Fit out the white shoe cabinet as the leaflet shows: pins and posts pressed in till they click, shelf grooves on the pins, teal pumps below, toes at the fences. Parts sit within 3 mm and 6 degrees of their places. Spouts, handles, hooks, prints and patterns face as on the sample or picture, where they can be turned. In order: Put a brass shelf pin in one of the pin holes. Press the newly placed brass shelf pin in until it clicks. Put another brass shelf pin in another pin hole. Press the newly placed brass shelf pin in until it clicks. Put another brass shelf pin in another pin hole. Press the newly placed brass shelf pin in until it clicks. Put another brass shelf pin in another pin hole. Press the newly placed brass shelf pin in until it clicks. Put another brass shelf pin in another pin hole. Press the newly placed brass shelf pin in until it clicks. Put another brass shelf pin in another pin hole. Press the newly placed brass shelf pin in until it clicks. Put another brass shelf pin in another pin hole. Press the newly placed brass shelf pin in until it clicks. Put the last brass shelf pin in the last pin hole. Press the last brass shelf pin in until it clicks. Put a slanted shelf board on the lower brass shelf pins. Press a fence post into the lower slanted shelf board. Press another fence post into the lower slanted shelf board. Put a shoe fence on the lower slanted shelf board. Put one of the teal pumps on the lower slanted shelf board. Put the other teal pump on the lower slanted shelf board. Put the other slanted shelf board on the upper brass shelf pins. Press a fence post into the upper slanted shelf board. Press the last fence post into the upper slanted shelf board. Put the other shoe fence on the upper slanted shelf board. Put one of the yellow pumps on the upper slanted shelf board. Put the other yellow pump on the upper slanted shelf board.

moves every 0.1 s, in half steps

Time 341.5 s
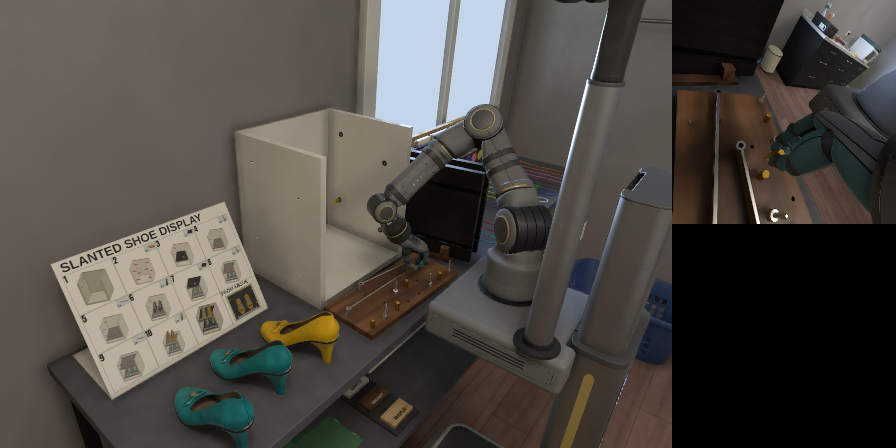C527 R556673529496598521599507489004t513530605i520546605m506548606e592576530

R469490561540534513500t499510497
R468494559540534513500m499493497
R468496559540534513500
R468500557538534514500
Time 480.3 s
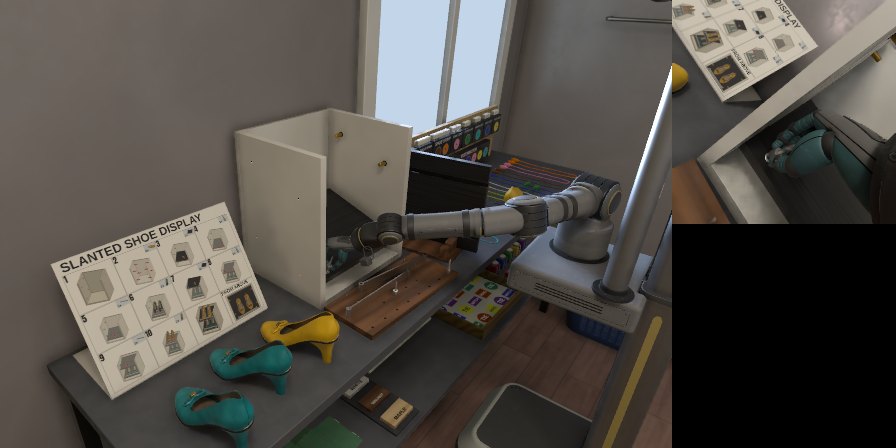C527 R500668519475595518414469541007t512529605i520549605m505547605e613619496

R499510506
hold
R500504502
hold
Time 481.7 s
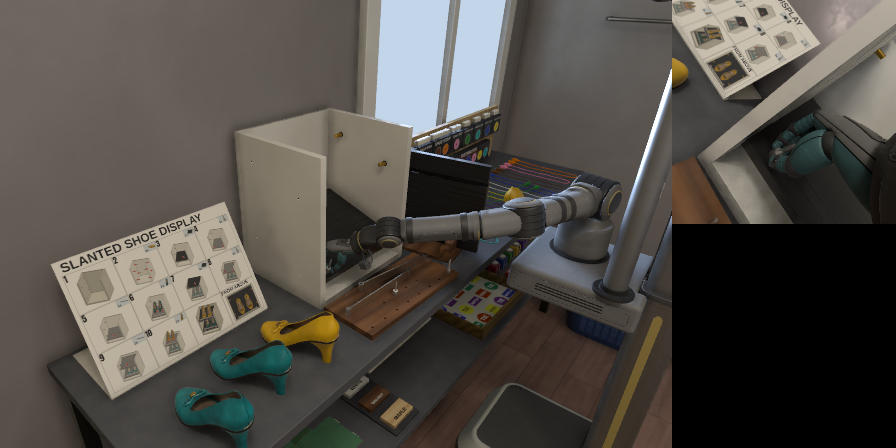C527 R500671520474595519414469541006t513529604i519549605m505547605e613621497

Rt501512496i499492497m500495498
Rt501514495
hold
Ri498492497
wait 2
R501504504t501507498i499496498m500497499
R500502502t501500500i501500500m500499500
Rt500499500i500501500m500501500
R500500502t500498500i500501500m500502500
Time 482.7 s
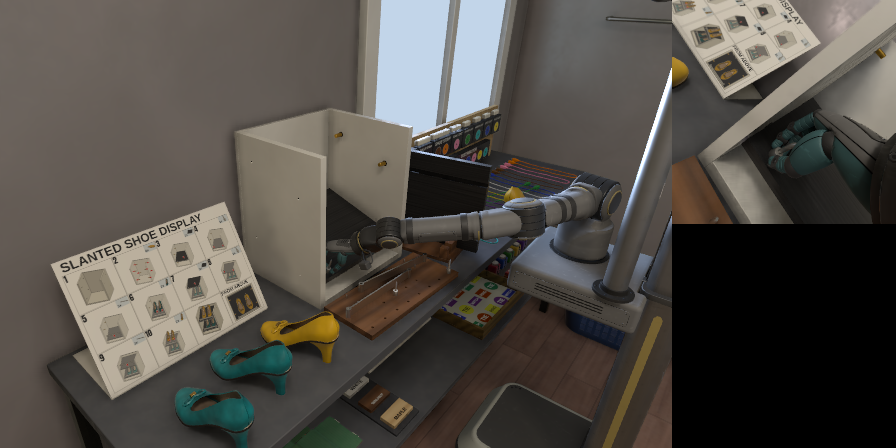C527 R500671520474595519414469541008t513528604i520550605m506548605e613621497

R502492501t500498500i500502500m500503500
R506482499t500497500i500503500m500503500
R509466496t500492500i500508500m500509500
R512452491t500498500i500503500m500504500
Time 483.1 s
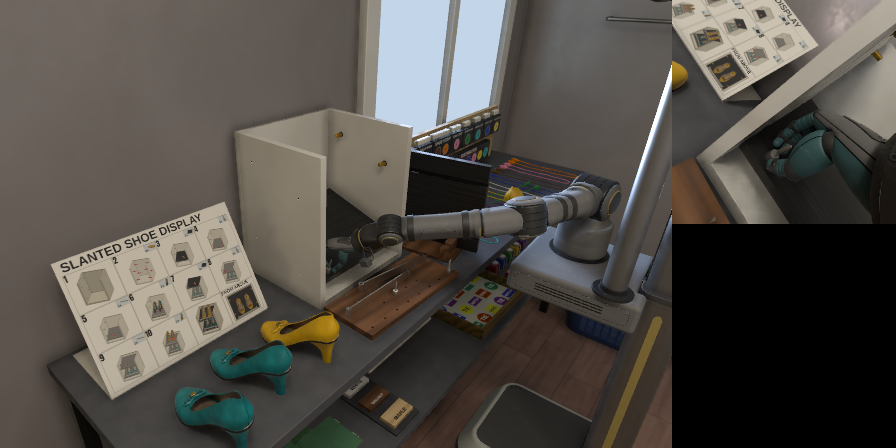C527 R500668519474595519414469541019t513523604i520555605m506554605e613619496

R518438490497500507500m500503500
R524432488495500515500
R528446496490498527500
R532468505484496537500
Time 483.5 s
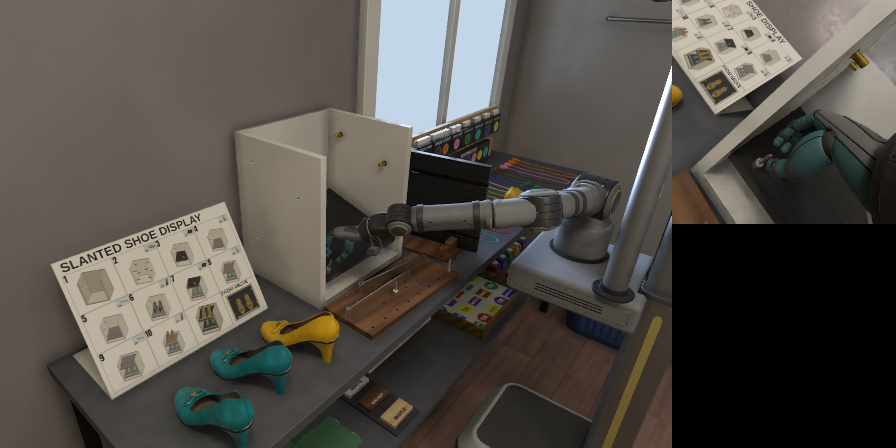C527 R503659517466593515417463542018t513524604i520555605m506555605e618612491

R539490516477494540500
R547502518471492535500
R554502512467488516500
R556494501464482496500
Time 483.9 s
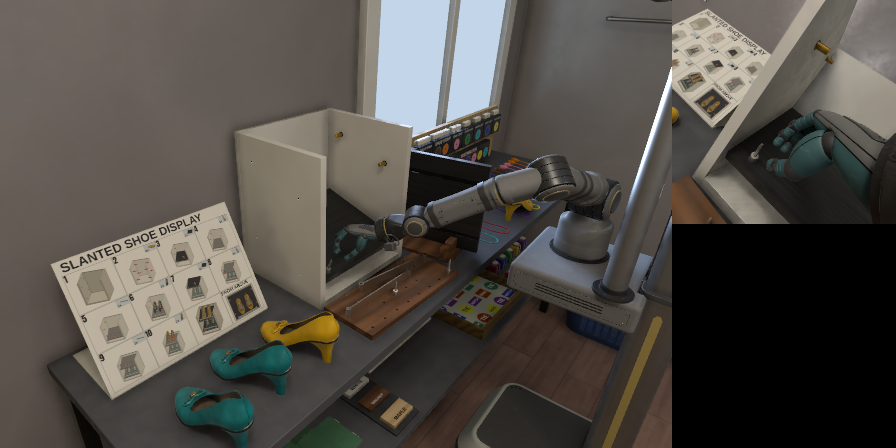C527 R510659520452588500422457545018t513524604i520555605m506555605e621595494

R547486497466478479500
R536484506468480466500
R522494534474486459500
R513508556479496454500
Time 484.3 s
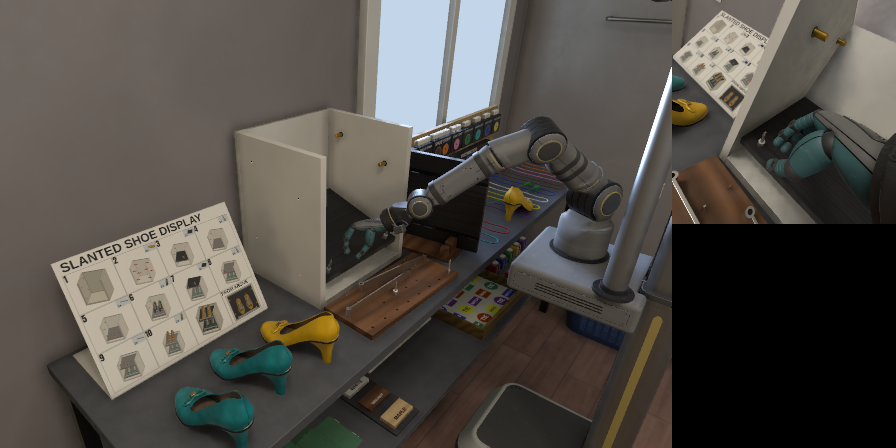C527 R516659521468593481412478543018t513524604i520554605m506555605e621579514

R517524554490510455500
R529536534500524457500
R549540499512532462500
R565536469519536469500
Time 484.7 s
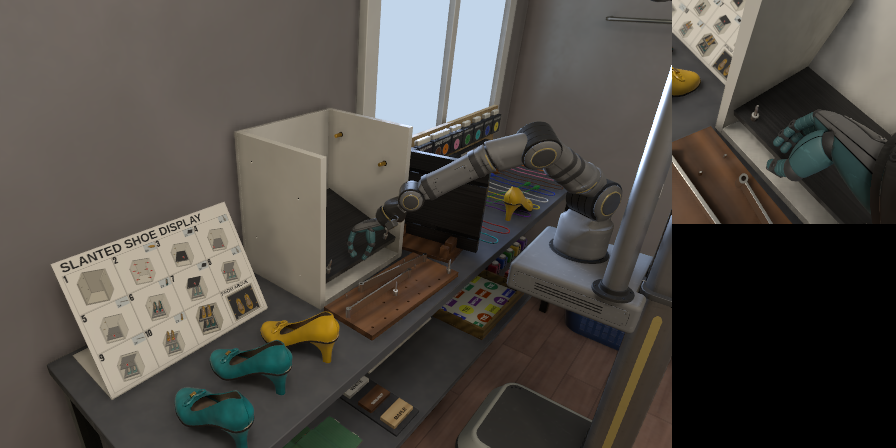C527 R521665525488598483415498552018t513524604i520554605m506555605e619582513

R573532450525536474500
R573530444526534478500
R560530451521528485500
R546532460516520488500
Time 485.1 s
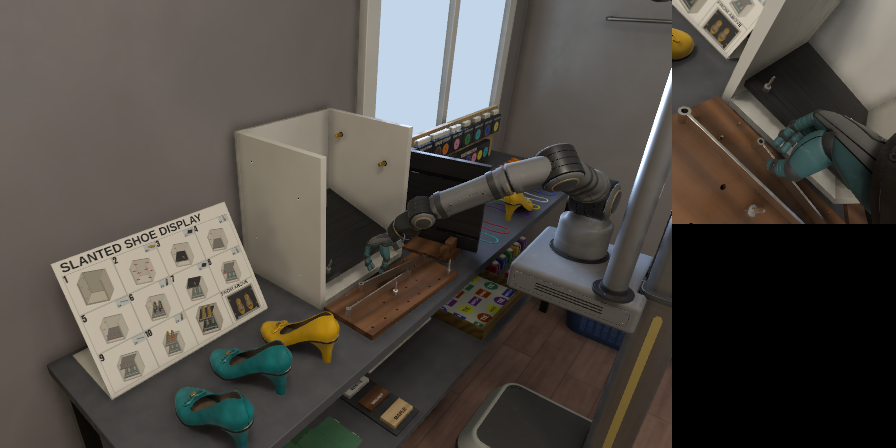C527 R532670518497600496425500566018t513524604i520554605m506555605e624588494

R529534477511512493500
R516532488
R507524496503504497500
hold
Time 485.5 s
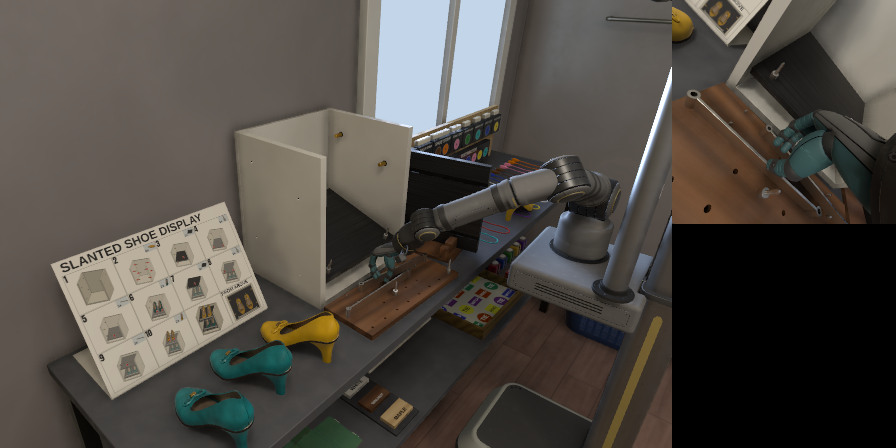C527 R535674516500600500428500569018t513524604i520554605m506555605e626593489

hold
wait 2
R501508504
R501518504
R501530504
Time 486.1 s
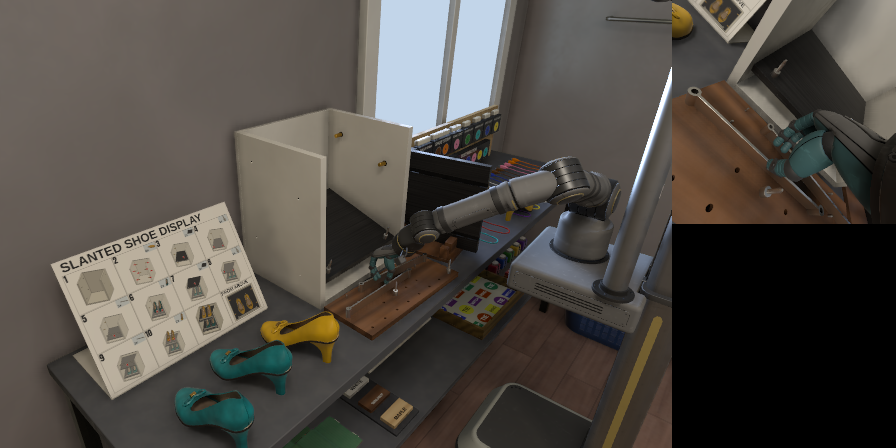C527 R535676516500600500428500569018t513524604i520554605m506555605e625594489

R501534504
R501534504
R501530504498500500500
R500526502
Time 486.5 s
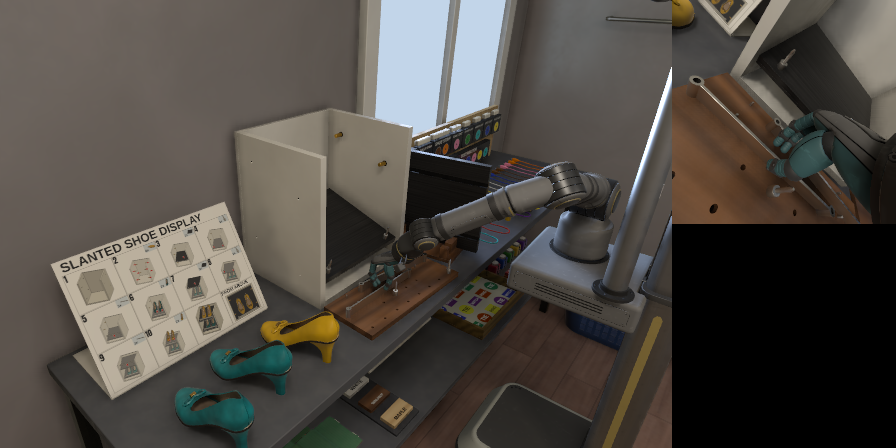C527 R535681516500600500428500569018t513524604i520554605m506555605e624597488

R500520502
R500512502
hold
hold
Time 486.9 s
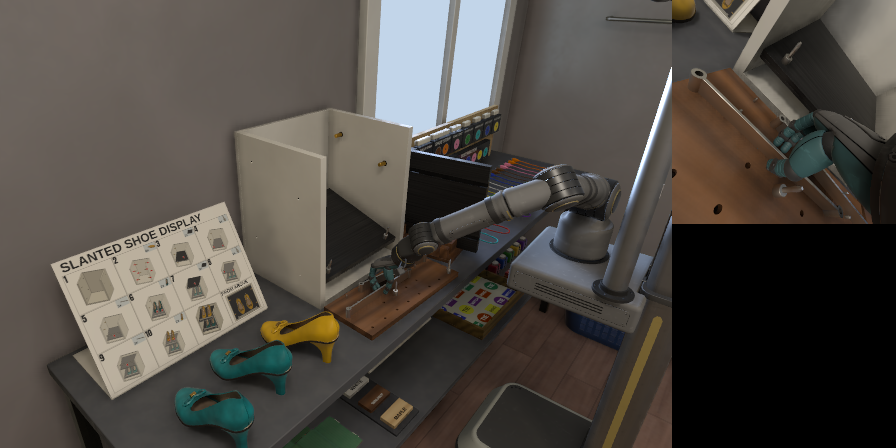C527 R535684516500600500428500569018t513524604i520554605m506555605e623598489

Rt500503500i500497500m499497500
Rt500505500i500495500m499495500
Ri500494500m500495500
Rt500504500i499494500m500495500
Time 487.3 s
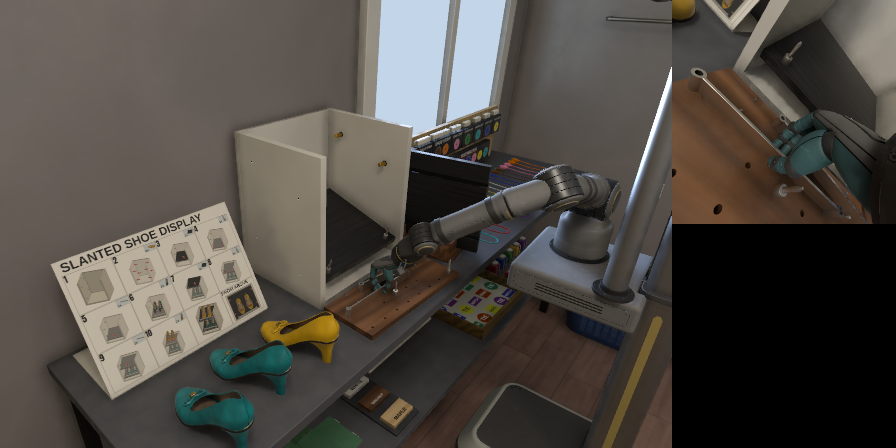C527 R535684516500600500428500569009t513528604i521549606m505550605e623598489

Rt500504500i499494500m500495500
Rt500504500i500494500m500495500
Rt500504500i500494500m500495500
Rt500502500i500498499
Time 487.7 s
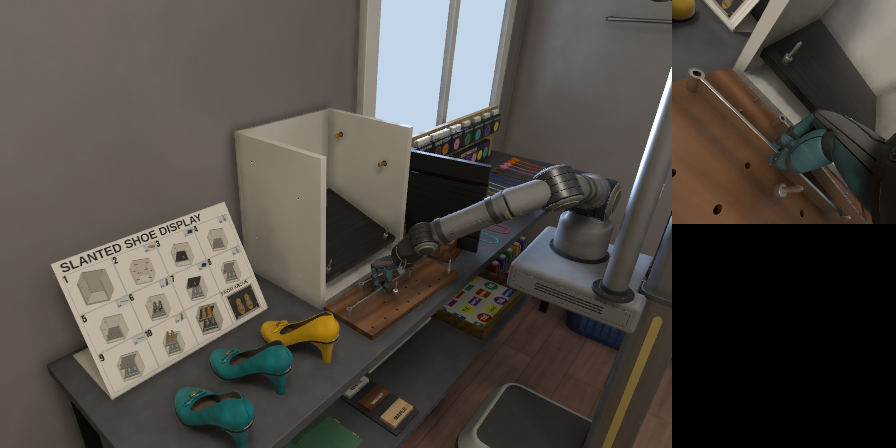C527 R535684516500600500428500569002t513531605i521545606m505545606e623598489

Rt500506498i499496498m500498499
Rt501513495i498494497m500496497
Rt502518493i498493497m499495496
Rt502518493i498494497
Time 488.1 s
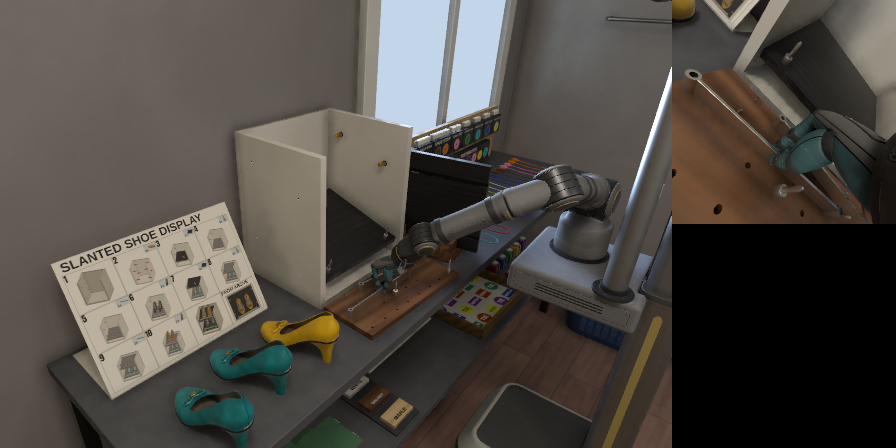C527 R535684516500600500428500569000t513531605i520542606m505544604e623598489

Rt502519493i498492497m499494498
Rm500494498
hold
hold
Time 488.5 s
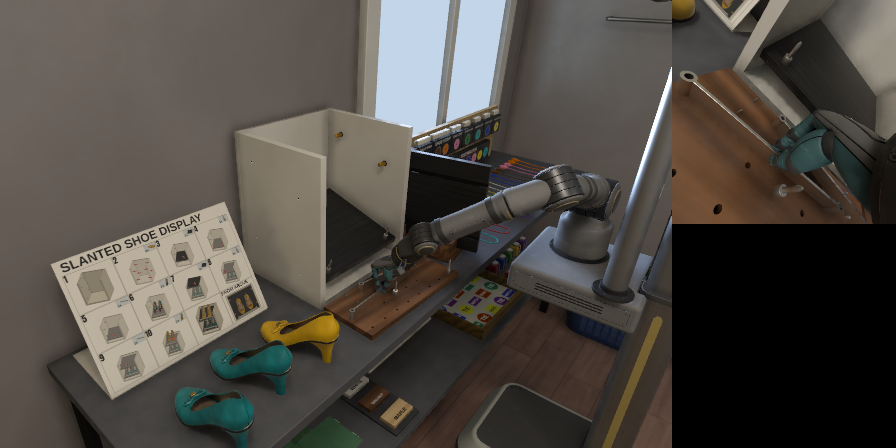C527 R535684516500600500428500569000t512531605i520542605m505544605e623598489

R500490502
R500480502
R500466502
R499456504
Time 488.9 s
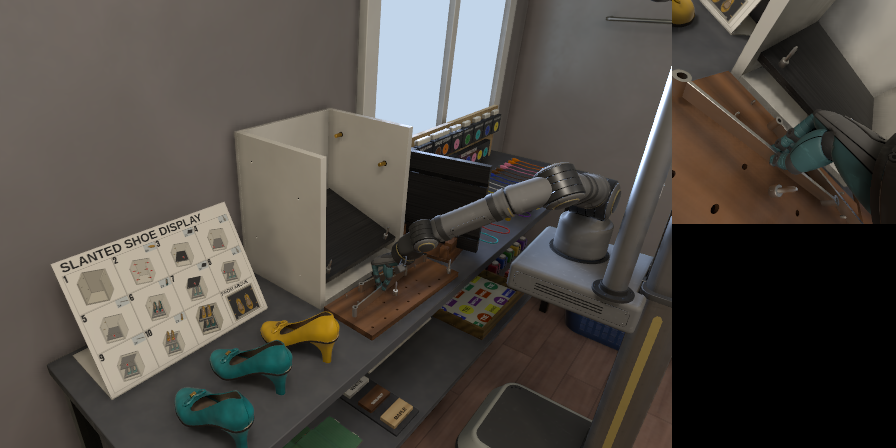C527 R535681516500600500428500569000t512532605i520542605m506544605e624597489

R492442518500500502500
R484432537503500505500
R475420559511498512500
R468410575518496516500
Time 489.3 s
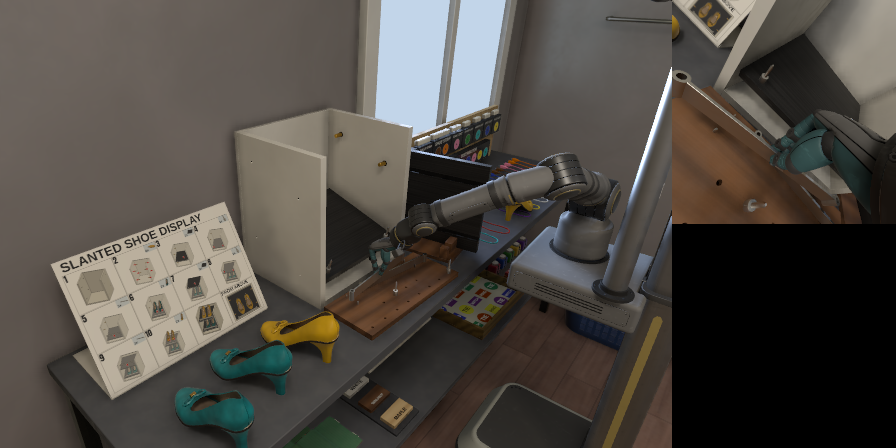C527 R532671521497600503428496569000t512532605i520542605m506544605e625592491

R466406584521494522500t504519493m499493496
R467406586522492524500
R475418578520494524500
R482432566519496520500
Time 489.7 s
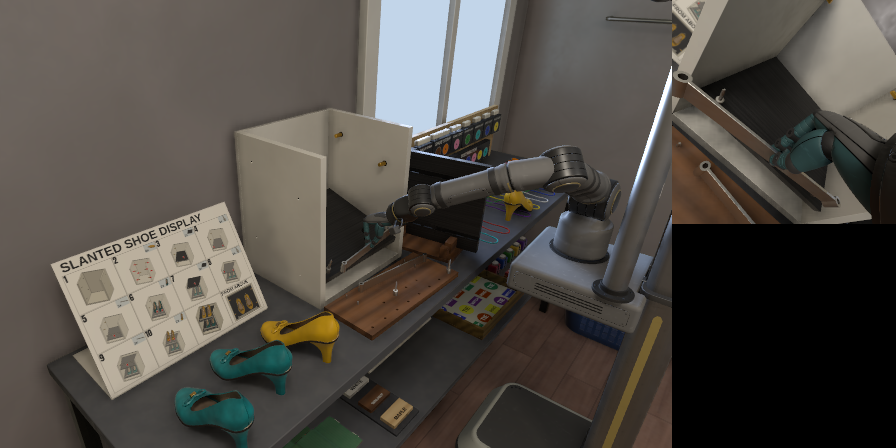C527 R527657534485598513427480565000t513531605i520542605m505544605e626589493

R487454548514500515500
R490476537511500512500
R492496527
R494506518
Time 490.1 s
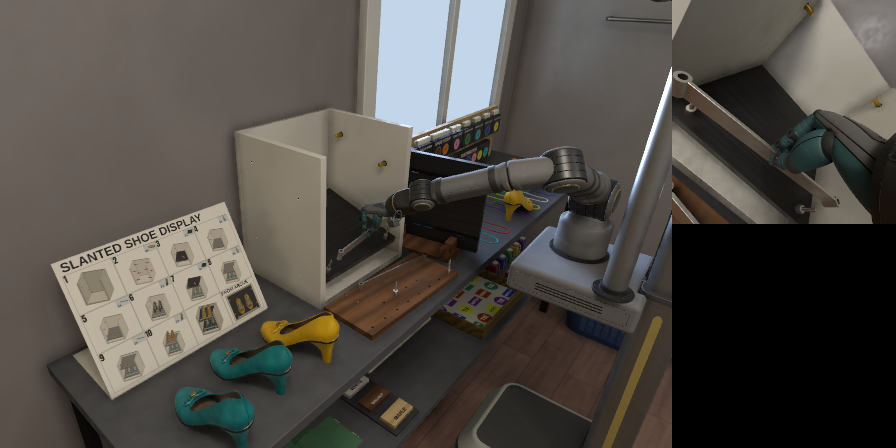C527 R525653540479596519428472563000t513531605i520542605m505544605e626589492

R496508509502500501500
hold
hold
R500500502
hold
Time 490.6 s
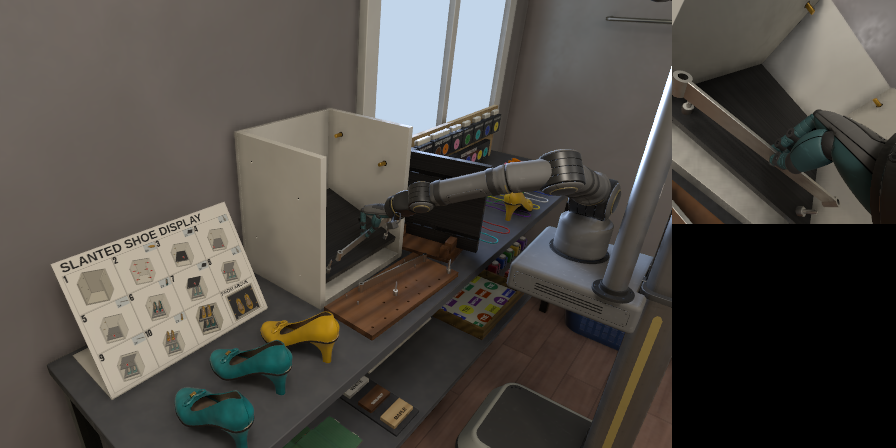C527 R525654540478596520428471563000t513531605i520542605m505544605e625590492

hold
R500500502500504502500
R501500504501508504500
R499502504501512504500
R499504504501514506500
